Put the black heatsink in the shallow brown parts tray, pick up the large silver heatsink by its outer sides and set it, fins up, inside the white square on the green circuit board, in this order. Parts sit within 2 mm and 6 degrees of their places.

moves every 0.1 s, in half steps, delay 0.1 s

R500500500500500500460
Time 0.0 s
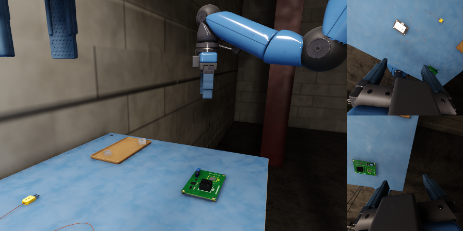C513 R525524427500600500504500600094e581490375 L466497303500600500504500600094e537460272

R499504489500502500460
R497510472500504500460
R495518452500508500500
R495526431500512500460 L501498498
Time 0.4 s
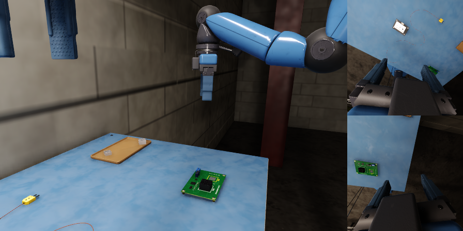C513 R525526421500600500508500600070e583491371 L466497303500600500504500600094e537460272

R491532417500514500470
R490534411500514500500
R491536410499516502500
R491536410499516502500
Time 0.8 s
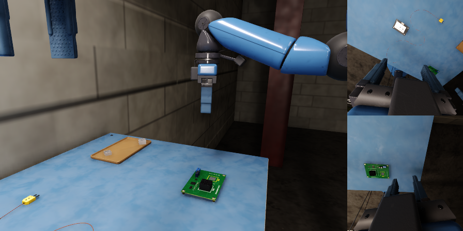C513 R523533404500600501517499598040e588494364 L466496303500600500504500600094e537460272

R491536410500514500500
R490538411500514500500
R492540413497516500500
R492544416497514500500
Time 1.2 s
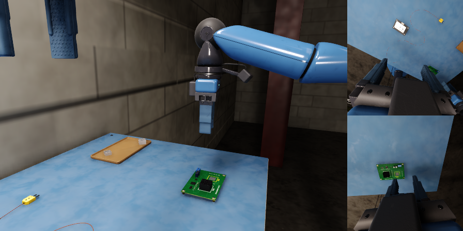C513 R521543381500600500531499595040e595496355 L466496303500600500504500600094e537460272

R491544423499512502500
R493544432499512502500
R497536451500508500500
R495526468500506500500
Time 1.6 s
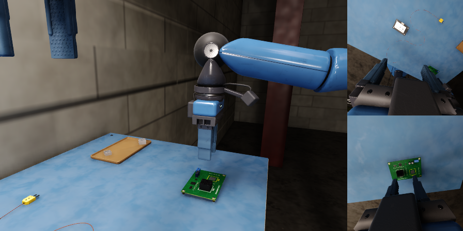C513 R519551367500600500538499592040e598496353 L466496303500600500504500600094e537460272

R497516482
hold
hold
R500500500
hold
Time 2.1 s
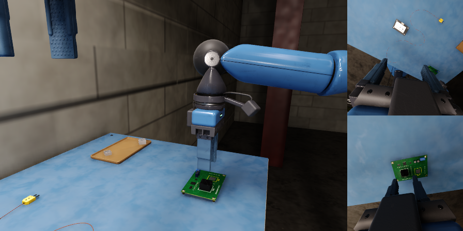C513 R519554364500600500540499592040e598496352 L466497303500600500504500600094e537460272

R500502500
R500516500
R500534500
R498546499
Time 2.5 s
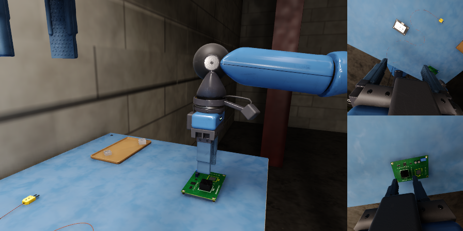C513 R519558364500600500540500592040e598496352 L466496303500600500504500600094e537460272

R498548499500498500500
R500538500
R501526498
R501512498
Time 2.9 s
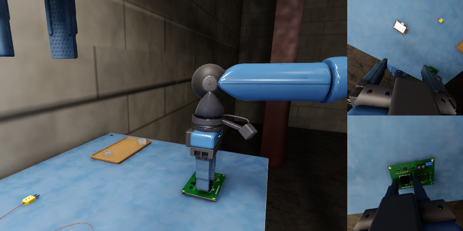C513 R519567364501600500539499592040e597496352 L466497303500600500504500600094e537460272

hold
R502500501
R502500501500500500480
hold
hold
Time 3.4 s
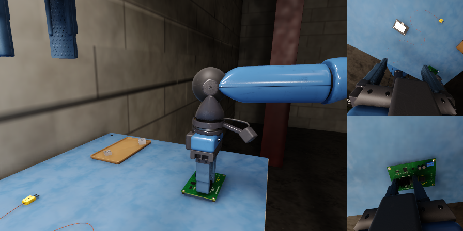C513 R519568364500600500539500592040e597496352 L466496303500600500504500600094e537460272

hold
hold
hold
hold
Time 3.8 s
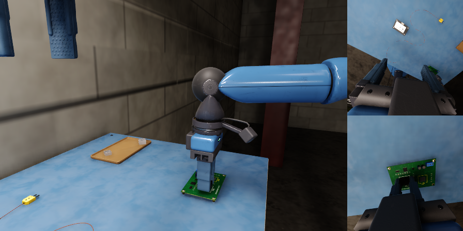C513 R519568364500600500539500592024e597496352 L466496303500600500504500600094e537460272

R500500500500500500495
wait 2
R500476500
R500454500
R501450498
R501456498
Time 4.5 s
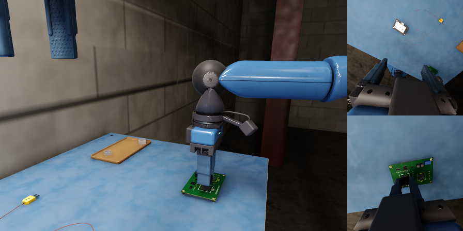C513 R519561364500600500539500592024e598496352 L466497303500600500504500600094e537460272

R500474500
R500492500
hold
hold
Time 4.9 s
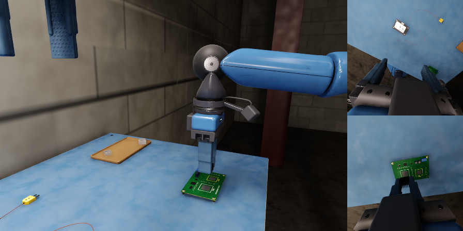C513 R519557364500600500539500592024e598496352 L466496303500600500504500600094e537460272

B501500500
R500498500 B506499500
B512498500
B517497500
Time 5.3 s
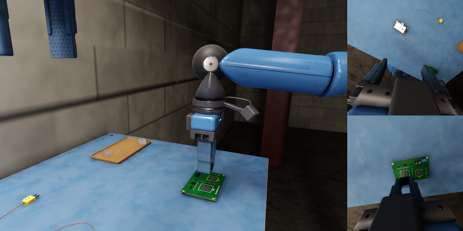C513 R518556364500600500539500592024e597496352 L466496303500600500504500600094e536460272

B521496500
B526495500
B529494500
B530494500
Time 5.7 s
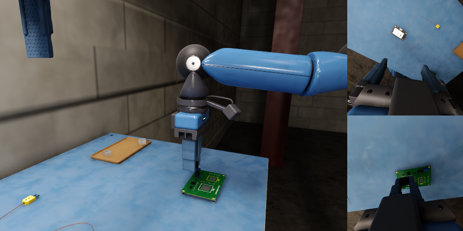C513 R508556366500600500539500592024e587496354 L456496305500600500504500600094e526460274

B530495500
B529495500
B527495500
B524495500
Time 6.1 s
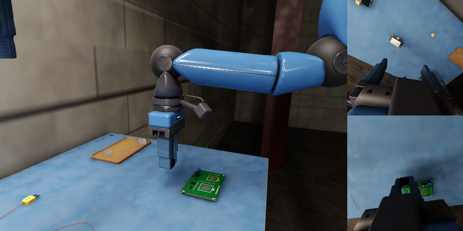C513 R495557369500600500539500592024e574496357 L443497308500600500504500600094e513460277

B520496500
B515497500
B510499500
hold
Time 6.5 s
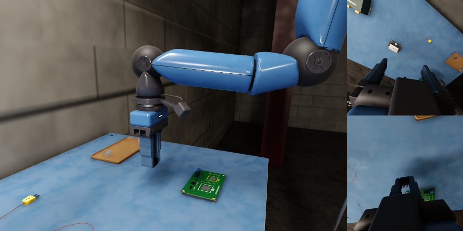C513 R485557372501600500539500592024e564496360 L433497311500600500504500600094e503460280

hold
hold
hold
hold
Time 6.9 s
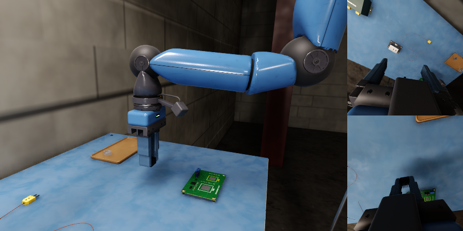C513 R485556371500600500539499592024e564496360 L433496310500600500504500600094e503460279

hold
hold
hold
hold
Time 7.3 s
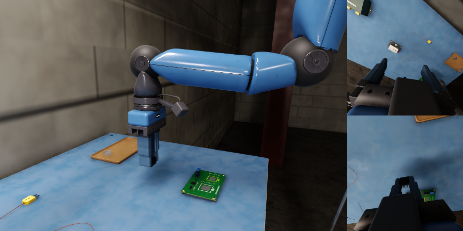C513 R485557372500600500539500592024e564496360 L433497310500600500504500600094e503460280

hold
R495498519500494500500
R484500541500486500500
R472500565500480500500
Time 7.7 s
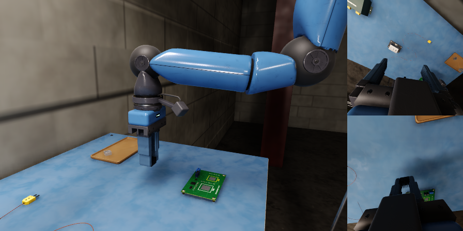C513 R485556373500600500537499593024e563496360 L433496310500600500504500600094e503460279

R467500584500474500500
R465500593500470500500
R462500596502468501500
R464498597502468501500
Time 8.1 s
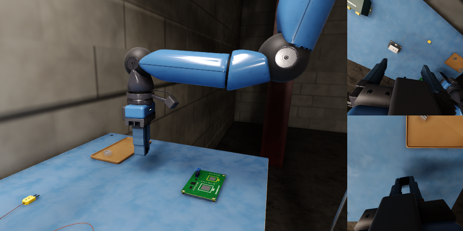C513 R476557393500600499516500599024e550493367 L433497310500600500504500600094e503460279

R464496597503468500500
R462498596503468500500
R462502596502468501500
R466508589500470500500
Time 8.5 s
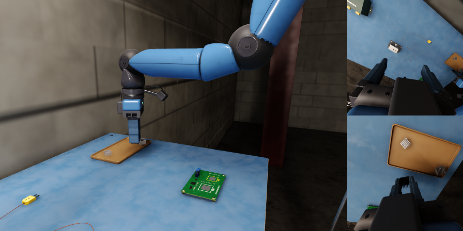C513 R468557415500600500491500600024e536486379 L433496310500600500504500600094e503460279

R470512574500476500500
R481516549502484501500
R490520525502490501500
R497514510
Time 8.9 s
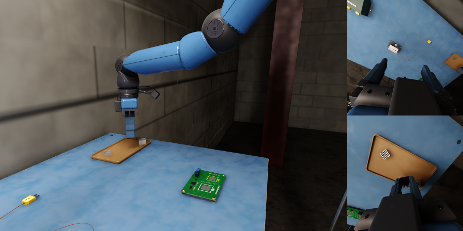C513 R462560429500600500474500597024e526477389 L433497310500600500504500600094e503460280

hold
hold
hold
R500516497
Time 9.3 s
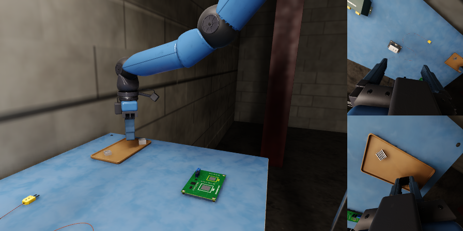C513 R462562430500600500474500596024e526476389 L433496310500600500504500600094e503460279

R500532497
R501532498
R500524500500500500514
R500514500500500500513
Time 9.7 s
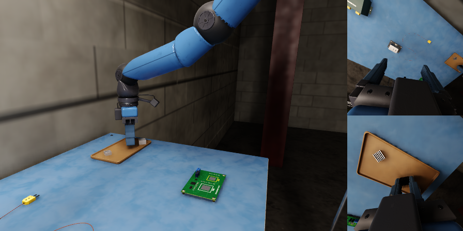C513 R462567429500600500474500596024e523474390 L433497310500600500504500600094e503460279

hold
hold
hold
hold
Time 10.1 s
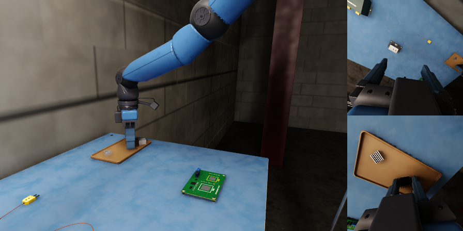C513 R462569429500600500474500596037e521472392 L433496310500600500504500600094e503460279

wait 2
R503476503
R509456508
R528460523
R542472540
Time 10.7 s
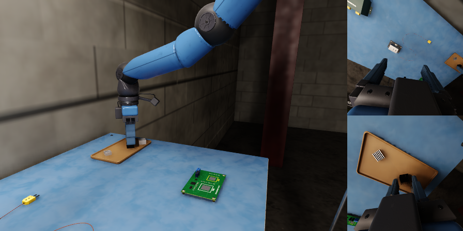C513 R463563431500600500474500596037e527477389 L433497310500600500504500600094e503460280

R541486539
R528498529
R514502514
hold
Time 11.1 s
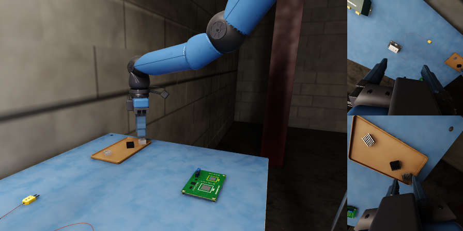C513 R471560438500600500473500596037e531479391 L433496310500600500504500600094e503460279

hold
hold
hold
hold
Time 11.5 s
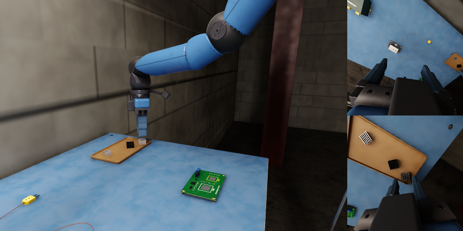C513 R471561438500600500474500596037e532479391 L433497310500600500504500600094e503460279

R502514501
R500530500
R500532500
R498524499
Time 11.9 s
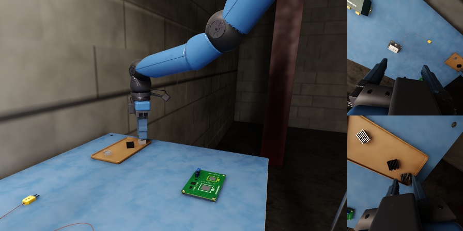C513 R471564438500600500474500596037e530478392 L433496310500600500504500600094e503460279

R500514500
hold
hold
R501498498502500501483
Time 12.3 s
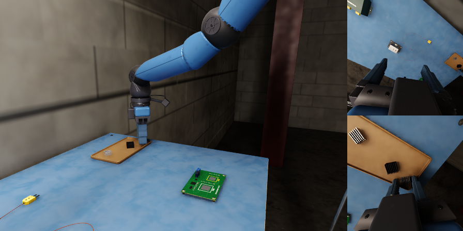C513 R471568438500600500474500596037e529476393 L433497310500600500504500600094e503460279

hold
R500500500
hold
hold
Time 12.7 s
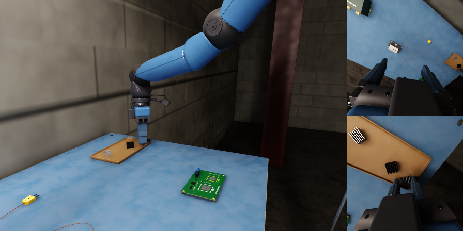C513 R471568438500600501474499596025e529477393 L433496310500600500504500600094e503460279

hold
R500500500500500500495
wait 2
R500476500
R503452497500502500500
R514438480498506499500
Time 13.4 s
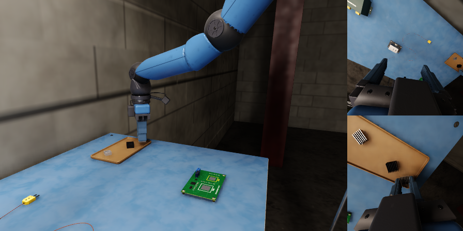C513 R471564438500600501474499596024e530478392 L433497310500600500504500600094e503460279

R526434459498510499500
R541454438500516500500
R550482420500520500500
R555496411498522499500
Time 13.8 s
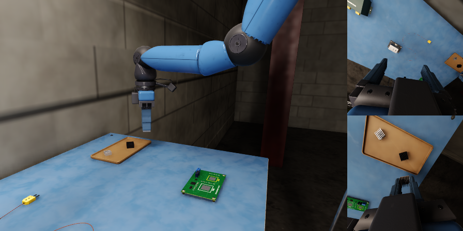C513 R478553428500600501483499599024e541487383 L433497310500600500504500600094e503460280

R557500409498522499500
R557502412498522499500
R557502412498522499500
R557502412498524499500
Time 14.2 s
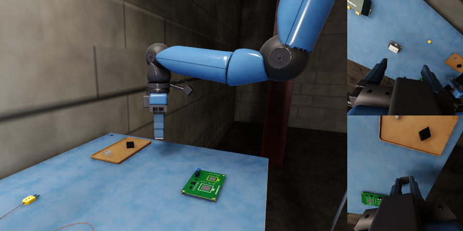C513 R490552408500600501500499600024e557495369 L433497310500600500504500600094e503460280

R557500412500524500500
R558500411500522500500
R555502411497522500500
R554502412497522500500
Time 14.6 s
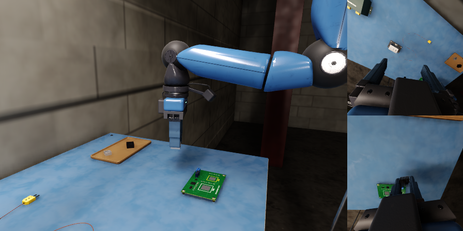C513 R503552389500600501518499598024e574497358 L433496310500600500504500600094e503460280

R556500414498522499500
R552500421498520499500
R544500430499518502500
R533500447499514502500
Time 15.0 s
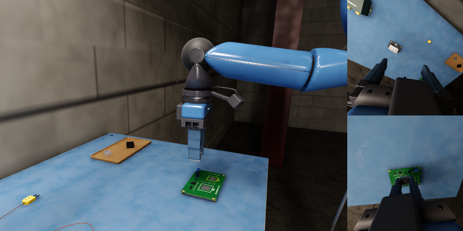C513 R514552371500600501534499594024e591495354 L433496310500600500504500600094e503460280

R522502464498510499500
R511502480
hold
hold
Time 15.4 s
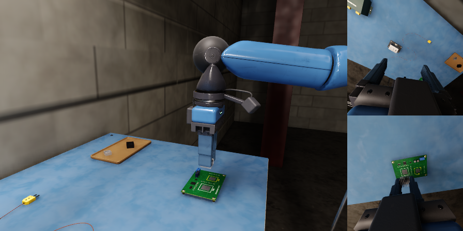C513 R519553364501600500539499592024e598494356 L433496310500600500504500600094e503460279

hold
R501512498
R501528498
R500538500500502500500
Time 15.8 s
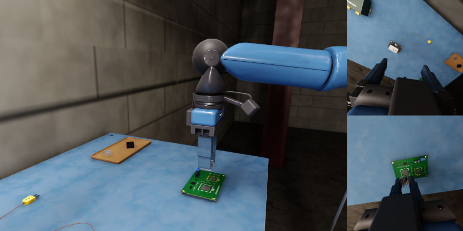C513 R519555364501600500539499592024e598494356 L433496310500600500504500600094e503460279

R500542500
R500540500
R500534500
R500524500
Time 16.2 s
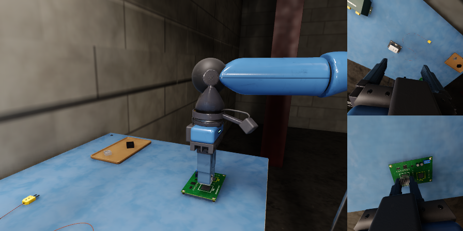C513 R519564364501600500540499592024e597494356 L433497310500600500504500600094e503460279

R500514500
R501506498
hold
hold
